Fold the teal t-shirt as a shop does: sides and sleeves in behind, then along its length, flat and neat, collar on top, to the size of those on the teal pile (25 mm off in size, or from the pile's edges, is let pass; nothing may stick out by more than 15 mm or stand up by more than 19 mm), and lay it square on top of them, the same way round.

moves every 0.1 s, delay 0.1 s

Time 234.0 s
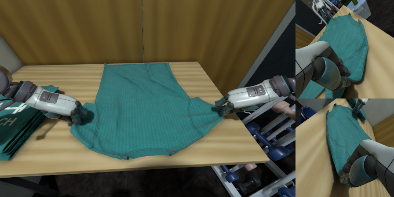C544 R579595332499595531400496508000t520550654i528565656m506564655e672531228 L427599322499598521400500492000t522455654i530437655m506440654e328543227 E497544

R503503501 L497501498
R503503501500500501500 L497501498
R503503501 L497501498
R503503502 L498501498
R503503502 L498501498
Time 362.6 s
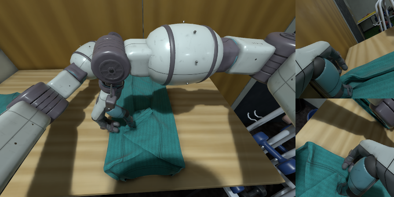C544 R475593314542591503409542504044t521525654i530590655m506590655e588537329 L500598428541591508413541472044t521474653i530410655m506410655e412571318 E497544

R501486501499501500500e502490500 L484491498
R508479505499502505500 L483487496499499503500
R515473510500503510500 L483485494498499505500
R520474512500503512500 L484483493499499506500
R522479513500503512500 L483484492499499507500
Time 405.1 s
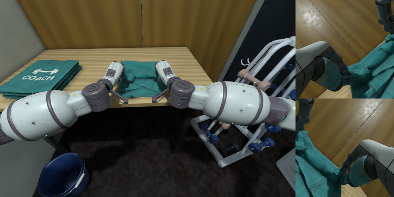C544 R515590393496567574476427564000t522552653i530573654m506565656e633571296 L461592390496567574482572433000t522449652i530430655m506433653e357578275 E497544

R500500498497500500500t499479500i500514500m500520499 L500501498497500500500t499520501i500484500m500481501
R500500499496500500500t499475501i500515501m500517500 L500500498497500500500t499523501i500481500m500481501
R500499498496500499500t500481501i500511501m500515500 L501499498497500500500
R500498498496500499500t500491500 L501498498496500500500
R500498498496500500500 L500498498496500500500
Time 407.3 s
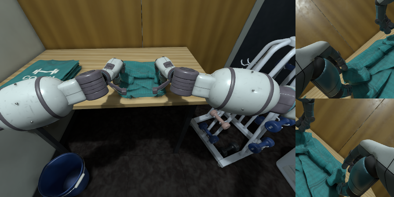C544 R515588389497581559475442578042t521526653i530589655m506589654e633564299 L461590386497581559484558420042t521473653i530411654m506411655e356571279 E497544

R500495498497500500500e500491503 L500495499497500500500
R500493498496500500500 L500492499496501499500
R501491499495500500500 L500491499495501499500
R501489500494500500500 L500490500494500500500
R500489500493501500500 L500489500493500500500
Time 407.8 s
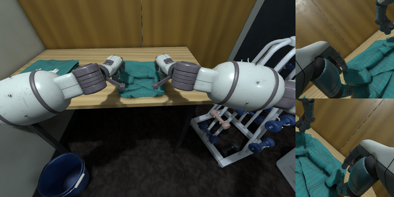C544 R515584388497585553475448581042t521526653i530589655m506589654e633559300 L461587385498585553483552416042t521473653i530411654m506411655e356566281 E497544

R500488501492500500500 L500488500492500500500e501484507
R499488501492500499500 L500488501492500500500e502483508
R500488502492500499500 L501488502492500499500
R500490503492500500500 L500488503492500499500
R499489505492500500500 L500489506492500500500
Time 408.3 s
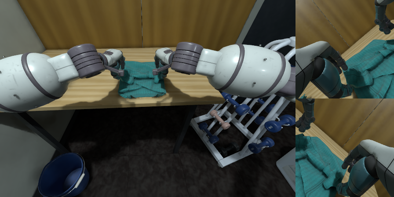C544 R515579389498591541475460588042t521526653i530589655m506589654e631552304 L461581386498592540484540410042t521473653i530411654m506411655e357559285 E497544

R498489507492500499500 L500489507493500500500
R499489509493500499500 L500490509493500500500
R499490510493500500500 L500490510493500499500
R498491511493500500500e493488508 L501491511493500499500
R498493511494500500500 L501492511494500500500
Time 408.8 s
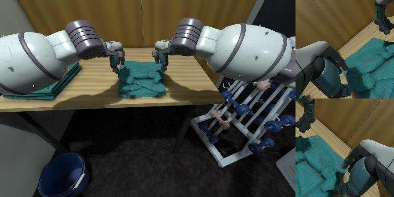C544 R514573392498596527475473593042t521526653i530589655m506589654e627546308 L461576390499596527484527405042t521473653i530411654m506411655e361554291 E497544

R499493511495500500500 L501493511495500500500e508490510
R499494510495500500500 L500493510495500500500
R499495508496500500500 L501495508496500500500
R499497507497500500500 L501496507497500500500
hold
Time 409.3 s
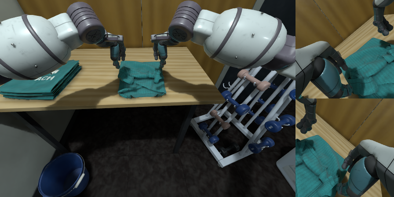C544 R514570397499598518474482595042t521526653i530589655m506589654e623543311 L462573394499598518484518403042t521473653i530411654m506411655e365550295 E497544

hold
hold
R500499500
R500500501t500499500i500501500m500501500 L500500501t500502500i500498500m500498500
R500501503499500499500t500496500i500505500m500505500 L500501503499500500500t500506500i500495500m500495500
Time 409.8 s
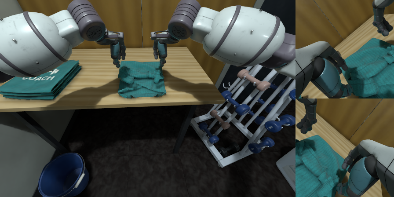C544 R514570398498598517474483595042t521526653i530589655m506589654e623543312 L462572395499599517484517403042t521473653i530411654m506411655e365550296 E497544

R500502505498500499500t500492500i500508500m500508500 L501502504498500500500t500509500i500492500m500492500
R500503507497500500500t500490500i500510500m500510500 L501502506497500500500t500511500i500490500m500490500
R500505509497500500500t500492500m500508500 L502503507496500500500t501511500i500489500m500489500
R501505510496500500500t500495500i500504500 L502503508495500499500t501511500i500489500m500489500
R501506510496500500500 L502504508495500499500t500509500i500491500m500491500
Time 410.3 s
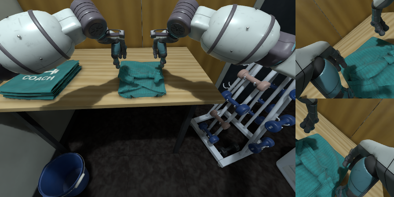C544 R514572401499599513474488596064t521516653i530600655m506601655e620543314 L463574398499599512484511402070t521487653i530397654m506397655e368550298 E497544

R500506510496500500500 L502504508495500500500
R500508509495500499500 L502505508494500500500
R501508508495500499500 L501506507494500500500
R501509507495500500500e494498504 L501507506495500500500
R500509506496500500500 L501507504495500500500
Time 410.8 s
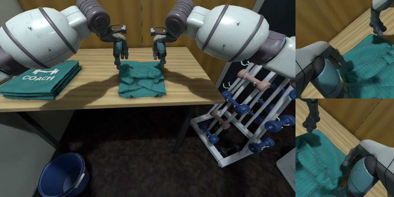C544 R514576406500600503474497596066t521514653i530601655m506602654e616543316 L464577401500600501484501401084t521494653i530390654m506390655e373549302 E497544

R500509504497500500500 L501506503496500500500
R501510503497500499500 L501507503497500500500e504499503
R501510503497500499500 L501508502497500500500e503500502
R500509502498501500500 L500507501e502502501
R500508501498500500500 L500507501498500499500e501501501
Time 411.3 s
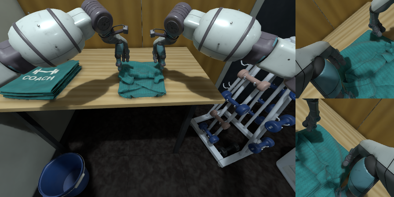C544 R514581408501600497474503597066t521514653i530601655m506602654e613544317 L464581402500600494484494401084t521494653i530390654m506390655e376550304 E497544

R500506501 L500505501e501501501
R500505501499500500500 L500504500499500500500
L499503500
hold
hold
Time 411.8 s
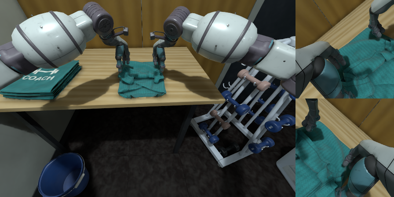C544 R514584408501600495474505596066t521514653i530601655m506602654e613545318 L464583403501600492484492402084t521494653i530390654m506390655e376550304 E497544

R500500500
hold
R500503500 L500502500
R500505500 L500505500
R499508500 L500508500
R499509500 L500509500
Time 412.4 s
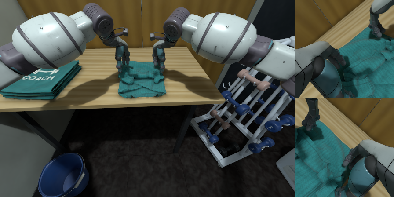C544 R514585408501600495474505596066t521514653i530601655m506602654e613546318 L464584403501600492484492402084t521494653i530390654m506390655e376551304 E497544

R499510500 L500510500
R499511500 L500511500
R499511500500500501500 L500511500
R499510500 L500510500
R500508500 L500507500
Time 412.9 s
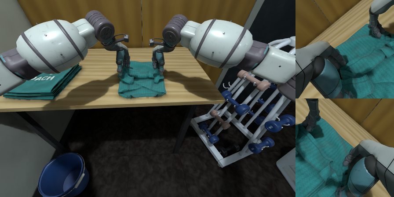C544 R514591408500600495474505596066t521514653i530601655m506602654e613549317 L464590403501600492484492402084t521494653i530390654m506390655e376554303 E497544

R500506500 L500506500
R500503500
hold
hold
hold
hold
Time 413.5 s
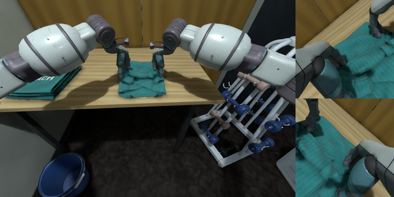C544 R514593408500600495474505596066t521514653i530601655m506602654e613550317 L464592403501600492484492402084t521494653i530390654m506390655e376555303 E497544

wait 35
Rt500503500i500498500m500498500 L500501501t500496500i499503500m500502500
R500501500t500507500i500495500m500495500 L499502502t500493500i499506500m500505500
R500502500t500506500m500495500 L499503502t500493500i500506500m500505500
Rt500504500i500495500m500495500 Lt500495500i500506500m500505500
Rt500504500i500495500m500495500 L500501501t500495500i500505500m500505500
Ri500494500m500495500 Li500505500m500505500
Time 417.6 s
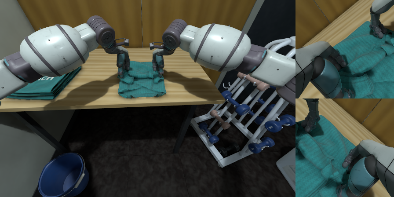C544 R514593408500600495474505596053t521521653i530594655m506595655e613551317 L463593403501600492484492402068t521486653i530398654m506397655e376555303 E497544

Rt500504500i500494500m500495500 Lt500496500i500505500m500505500
Rt500504500i500494500m500495500 Lt500496500i500505500m500505500
Rt500504500i500494500m500495500 Lt500496500i500505500m500505500
Rt500505500i500494500m500495500 Lt500496500i500505500m500505500
Rt500505500i500494500m500495500 Lt500496500i500505500m500505500
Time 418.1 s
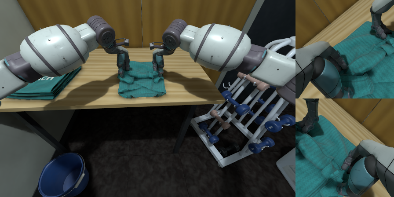C544 R514593408500600495474505596038t521527654i530585655m506587655e613551317 L464593403501600492484492402054t521480653i530406654m506405655e376555303 E497544

Rt500505500i500494500m500495500 Lt500496500i500505500m500505500
Rt500505500i500494500m500495500 Lt500496500i500505500m500505500
Rt500506500i500494500m500495500 Lt500496500i500505500m500505500
Rt500506500i500493500m500495500 Lt500496500i500505500m500505500
R500499500t500506500i500493500m500495500 Lt500496500i500505500m500505500
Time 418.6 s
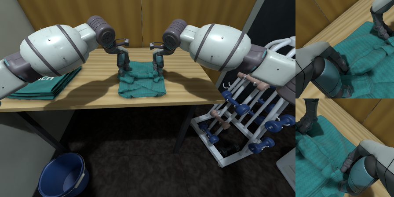C544 R514593408500600495474505596023t521534654i530576655m506579655e613551317 L464593403501600492484492402041t521475653i530413654m506412655e376555303 E497544

Rt500506500i500493500m500495500 Lt500496500i500505500m500505500
Rt500506500i500493500m500495500 L500499499t500496500i500505500m500505500
Rt500506499i500492499m500495500 Lt500496500i500505500m500506500
Rt500507500i500492499m500495500 L500499499t500496500i500505500m500506500
Rt500506500i500493499m500495500 L500499499t500495500i500505500m500506500
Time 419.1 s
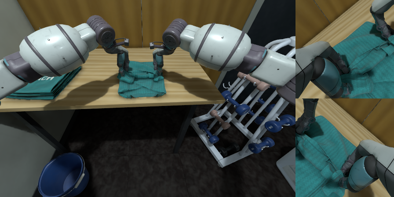C544 R514593408500600495474505596005t521542654i530566656m506571655e613550317 L464592403501600492484492402026t521469653i530422655m506421655e376555303 E497544

Rt500506500m500494500 L500499499t500495500i500505500m500506500
Rt500506499m500494500 L500499499t500495500i500505500m500506500
Rt500504499i499496499m500494500 Lt500495500i500505500m500506500
Rt500507498i499495498m500499499 Lt500495500i500505500m500506499
Rt501512497i499491497m500498498 Lt500495500i500506500m500506499
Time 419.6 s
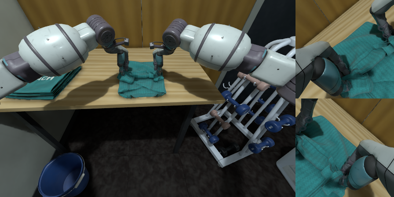C544 R514593408500600495474505596000t521543655i530564655m506563655e613550317 L464592403501600492484492402010t522461653i530430655m506431655e376555303 E497544

Rt501518495i499489496m500497498 Lt500495500i500506500m500506500
Rt502520494i499489496m500496498 Lt500494500i500506500m500505500
Lt500494500i500506499m500505500
Lt499494500
Lt500492499m500503499
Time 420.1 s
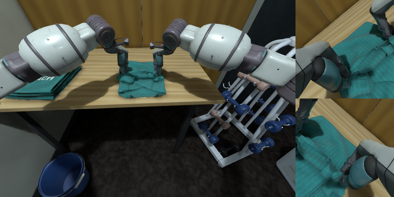C544 R514593408500600495474505596000t521545654i530564655m506561653e613550317 L464592403501600492484492402000t522457654i530437655m506437656e376555303 E497544

Lt500492497i500506498m500503498
Lt501487496i500509497m500505497
Lt501483495i499512496m500507497
Lt501483495
hold
hold
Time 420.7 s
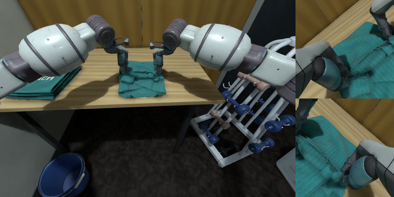C544 R514593408500600495474505596000t521545654i530564655m506561653e613550317 L464592403501600492484492402000t522454654i530438655m505439655e376555303 E497544

hold
hold
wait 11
R500498499501500500500 L500499499
R500496499502500500500e503495499 L500497499501500501500
R500494498503500500500 L500494498503500501500
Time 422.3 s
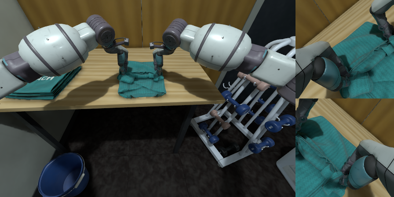C544 R514592408500600496474504597000t521545654i530564655m506561653e614550317 L463591402500600492484492402000t522454654i529438655m505439655e375555303 E497544

R500493497503500500500 L500493497504500500500
R500492496503500500500 L500493497504499500500e494496496
R501490496504500500500 L500493497504499500500
R501490496504500500500 L501491496505500500500
R501490495504500500500 L500491495505500500500
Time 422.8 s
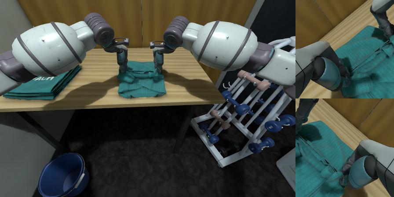C544 R514588406500600503474497597000t521545654i530564655m506561653e616548315 L464587401500600501485501401000t521454654i529438655m505439655e372554301 E497544

R500489494505500500500 L500491495506500501500
R500488494506500500500 L500491495507500501500
R501488493507500500500 L500490494507500500500
R501489492507500501500 L500490493507500500500t502484495
R500489492507500501500 L500490493508500501500
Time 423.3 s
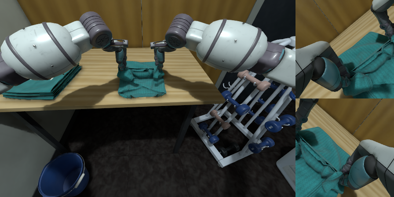C544 R514582403500599514474487596000t521545654i530564655m506561653e620548313 L463582399499599512485512402000t521454654i529439654m505439655e369554298 E497544

R501489492507500500500 L501490493508500501500
R501490491507500500500e509497493 L500491493508500500500e491498492
R500491491507500501500e510496493 L500492492508500500500
R500491491508500501500e509500493 L500492492508500500500
R501492491509500500500 L500493492508500501500
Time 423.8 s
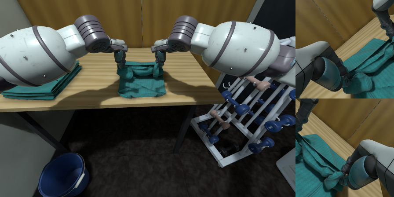C544 R514576399498596529475472593000t521546654i530564655m506561653e626547309 L464577395498596528485528405000t521454654i529440654m505439655e364554294 E497544

R501493491509500500500 L500493493509500501500
R501495491508500500500 L500495493509500501500
R501496492507500500500 L500496493508500500500
R500495493507500501500 L500497494506500500500
R500496494506500501500 L500497495505500500500
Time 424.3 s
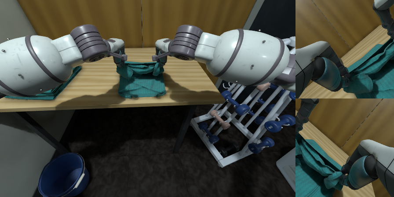C544 R515572395498590543475458587000t521546654i530564655m506561653e630550305 L464574392497590543484542411000t521454654i529440654m505439655e361557290 E497544

R500497495504500500500 L500497495504500500500
R501499497502500500500 L500499497503500500500
hold
hold
hold
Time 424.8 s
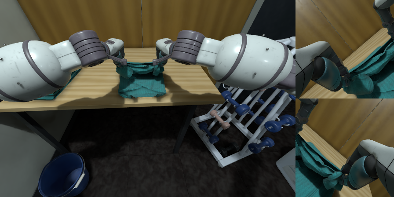C544 R515572394498588547475454585000t521546654i530564655m506561653e631551304 L464573391497588547484546413000t521454654i529440654m505439655e360558288 E497544

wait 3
R500502499501500500500 L500502499
R500504497502500500500 L500504498501500500500
R500506496503500500500 L500505496503500501500
R500506495503500500500 L500506495503500501500
R500508495503499500500 L500508495503500500500
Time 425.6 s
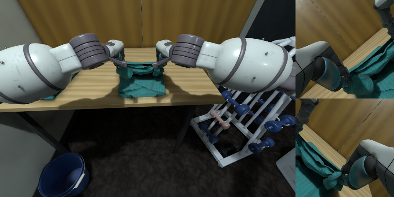C544 R515573392498587550475451584000t521546654i530564655m506561653e631553303 L464575390497587549484548414000t521454654i529440654m505438655e359559287 E497544

R500509494504499500500e504504495 L500509494504500500500e495505494
R501510494504500500500 L499510494504500500500
R501510494504500500500 L499509494504500500500
R500511494504500500500 L500511494504500500500
R500511495504500500500 L501512495504500500500
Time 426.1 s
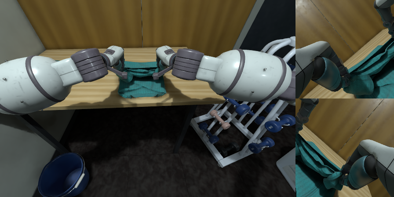C544 R515578389497583556475446580000t521546654i530564655m506561653e634557300 L464579387497583555483554417000t520454654i529440654m505438655e357564283 E497544

R501511496504500500500 L500511496504500500500
R500511495503500501500 L500511495504500501500
R500510495503500501500 L500510495504500501500
R500510495503500500500 L500510495503500500500
R500510497503500500500 L500509497503500500500
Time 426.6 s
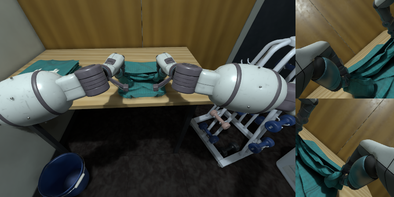C544 R515584387497579561475440576000t521546654i530564655m506561653e635562298 L464585384496579561483560421000t520453654i529440654m505438655e356569280 E497544

R500508498503500500500 L500508498503500500500e498504496
R500507498 L500507498
R500505498502500500500e501501499 L500505498501500500500
L501503499501500500500
R500501500
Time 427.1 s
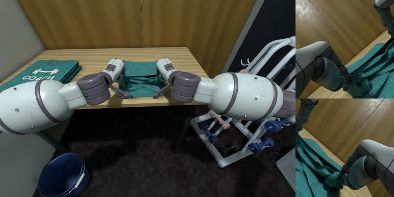C544 R515587386497576564475437574000t521546654i530564655m506561653e635565297 L464589383496577564483562424000t520453654i529440654m505438656e356571279 E497544

L500500500
hold
hold
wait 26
R500500498 L500500498
R501500497501500500500 L500501497501500500500
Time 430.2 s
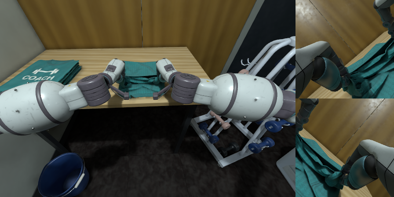C544 R515587386497576564475437573000t521546654i530564655m506561653e635565297 L464589383496577564483563424000t520453654i529440654m505438656e356571279 E497544

R501501495 L501501495
R500502494501500500500 L501501494502500500500
R500502494502500500500 L500501493502500500500
R500503494502500500500 L500502493502500500500
R501504495502500500500 L500503493502500500500
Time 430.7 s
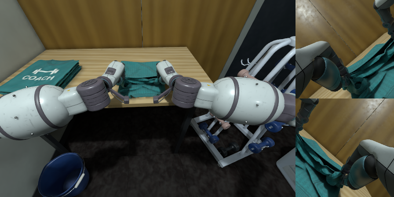C544 R516588383497575567475435572000t521546654i530564655m506561653e636566295 L464589380496575567483565426000t520453654i529440654m505438656e355573277 E497544

R501504495502500500500 L500504494502500500500
R500504495502500501500 L500504494502500500500
R500505495 L500504495502500500500
R500504496501500500500 L500504496
R500503498 L500503497501500500500
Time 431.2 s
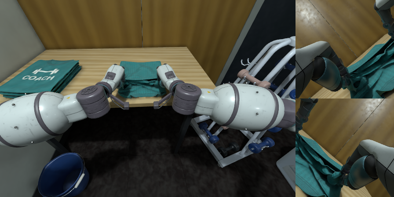C544 R516590380496572569475432570000t521546654i530564655m506561653e637569293 L464591377497572569483568428000t520453654i529440654m505438656e354575274 E497544

R500502499 L500502499e500498500
L500501500
hold
hold
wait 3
R500501499 L500501499499500500500
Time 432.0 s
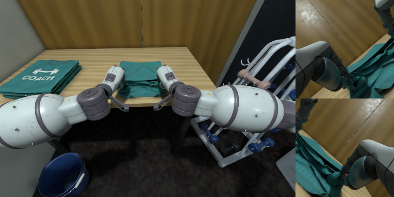C544 R516591380496572569475432570000t521546654i530564655m506561653e637569293 L464592377497572569483568429000t520453654i529440654m505438656e354575274 E497544

R500502498498500500500 L500502498498500500500
R500503497497500500500 L500502498496500500500
R501503497496500499500 L501502497496500500500
R501503496496500499500 L501503497496500500500
R500503496496500500500e501494502 L501503497495500500500
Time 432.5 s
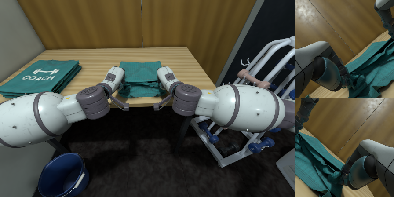C544 R516593379497576565475436573000t521546654i530564655m506561653e637569293 L464593375497576565483564425000t520453654i529440654m505438656e354574275 E497544

R500502497496500500500 L500502497496500500500
R500502498497500500500 L500501498497500500500
L500501499
hold
hold
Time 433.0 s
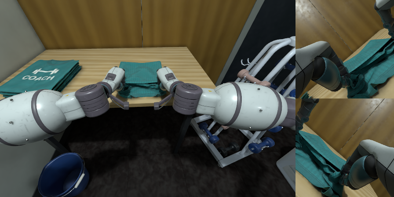C544 R516594377497578562475439575000t521546654i530564655m506561653e637567294 L465594374497579561483560422000t520453654i529440654m505438656e354573275 E497544

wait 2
R500499499496500500500t502516495i500489496m501500500 L500500499497500499500t503486495i500507497m501505497
R500498498493500500500t501505497i500500499m500509501 L500499498494500499500t502497498i500496501m501495499
R500498498493500499500t501491499i500514501m500518501 L500498498494500499500t501511499i500482501m500483500
R500498498494500499500t501484499i499517499m500523501 L500499498495500500500t501518500i500477501m500480500
R500498498495500500500t501483500i500522499 L500499498495500500500t501517501i500479500m500485499
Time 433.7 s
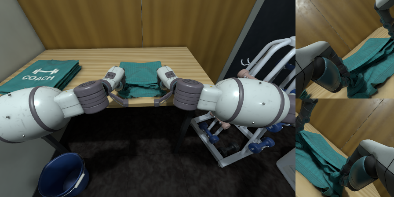C544 R516593376497583555475446580010t521542653i530570656m506574654e637564295 L465594373498583555484554418010t521458653i530429655m505426655e354571276 E497544

R501498498496500500500t500490500i500514499 L500498498495500500500i500488499m500490499
R501498498496500500500t500497500i500506500 L500498498496500500500t500503500i500496499
R500498498496500500500 L500498498496500500500
R500498498497500500500 L500498498e500493502
R500499498498500500500 L500498498498500499500
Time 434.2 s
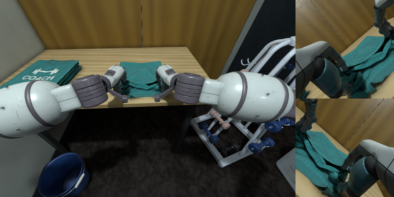C544 R516593375497587549475452584037t522529653i530587655m506586654e637562296 L465593372498587549484548414037t522471653i530413654m505413654e354568278 E497544

R500499498498500500500 L500498497498500499500
R500499497 L500499497498500500500
R500498498498500499500 L500498498498500500500
R500498498 L501498498
R500498498498500500500 L500498498499500500500
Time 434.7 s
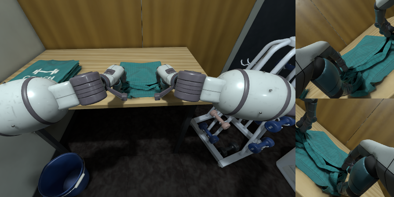C544 R516592374498589545474456586037t522529653i530587655m506586654e637561296 L465593371498589546484545412037t521471653i530413654m505413654e354567278 E497544

R501498497 L500498498498500500500
R501498498499500500500 L500498498
R500498498498500500500 L501498497498500500500
R500498498 L500498497
R500498498499500500500 L500498498499500500500
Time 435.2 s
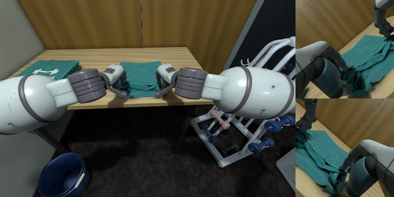C544 R516591372498590543474458587037t522529653i530587655m506586654e637560296 L465592369498590543484542411037t521471653i530413654m505413654e354566278 E497544

R500499499499500500500
hold
hold
R500497499499500500500 L500498499498500500500
R500494497497500500500e501492502 L500494498497500500500
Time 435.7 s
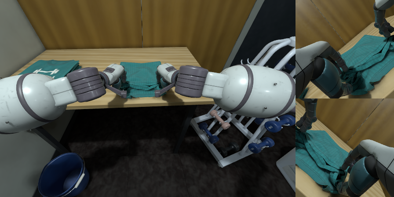C544 R516591372498591542474459587037t522529653i530587655m506586654e637560296 L465591369498591542484542410037t521471653i530413654m505413654e354566278 E497544

R500491497496500500500e499489504 L500491498496500500500
R500490498496500499500 L500491497495500500500
R500489499495500499500 L500489498495500500500
R500487499494501500500 L500488499494500500500
R500487500494501500500 L500488500494500500500
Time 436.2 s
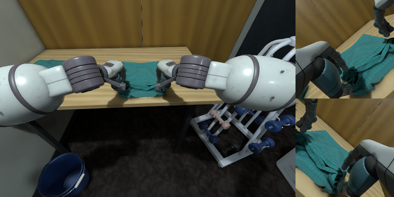C544 R516585370498594535474466591037t522529653i530587655m506586654e636554299 L465586367498594534484534407037t521471653i530413654m505413654e355561281 E497544

R500488501494500499500 L500488501494500500500e503487507
R500487504494500500500 L500488504494500500500e504487508
R500487506495500500500 L500487506494500500500e504488508
R500488507495500500500 L500488507495500500500
R500488509494500500500 L500487509495500500500
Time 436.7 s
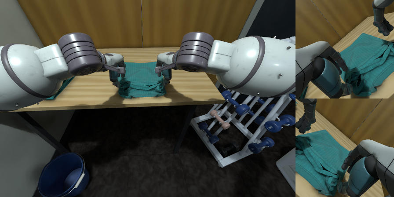C544 R516579372499597525475476594037t522529653i530587655m506586654e634549302 L465580368498597524484523404037t521471653i530413654m505413654e357555285 E497544

R499489511494500499500 L500489511494500500500
R499489514495500499500 L499490513495500500500
R499491514495500500500 L499491514495500499500
R499492514496500500500e493492507 L499491514496500499500
R500492514496500500500e495491506 L500492514496500500500
